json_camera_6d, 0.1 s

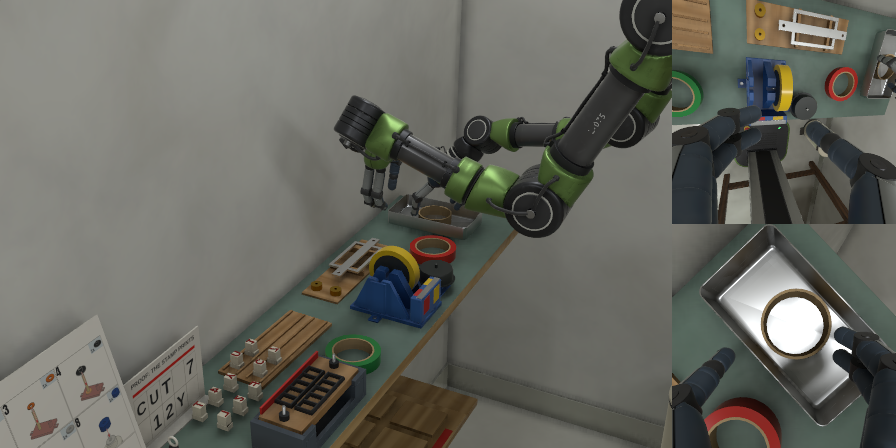R 243 -43 2317, -14 65 74, 92 -19 34, 93, tips 0 -56 145, 12 54 147, -12 54 147. L 97 -62 1886, 9 73 68, 48 -63 61, 42, tips 0 30 145, 12 -29 147, -12 -29 146. Base. Camera 1074, -2 -89 -45
{"right": {"position": [0.243, -0.043, 2.317], "rotation": [-0.366, -0.732, 0.575, 0.920, -0.193, 0.340], "gripper": 0.093, "thumb": [0.000, -0.056, 0.145], "index": [0.012, 0.054, 0.147], "middle": [-0.012, 0.054, 0.147]}, "left": {"position": [0.097, -0.062, 1.886], "rotation": [-0.871, -0.271, 0.409, 0.482, -0.627, 0.612], "gripper": 0.042, "thumb": [0.000, 0.030, 0.145], "index": [0.012, -0.029, 0.147], "middle": [-0.012, -0.029, 0.146]}, "base": [0.000, 0.000, 0.000]}

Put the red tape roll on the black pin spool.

{"right": {"position": [0.239, -0.036, 2.298], "rotation": [-0.533, -0.690, 0.489, 0.817, -0.270, 0.510], "gripper": 0.094, "thumb": [0.000, -0.056, 0.145], "index": [0.012, 0.055, 0.147], "middle": [-0.012, 0.055, 0.147]}, "left": {"position": [0.097, -0.062, 1.886], "rotation": [-0.871, -0.271, 0.409, 0.482, -0.627, 0.612], "gripper": 0.042, "thumb": [0.000, 0.030, 0.145], "index": [0.012, -0.029, 0.147], "middle": [-0.012, -0.029, 0.146]}, "base": [0.000, 0.000, 0.000]}
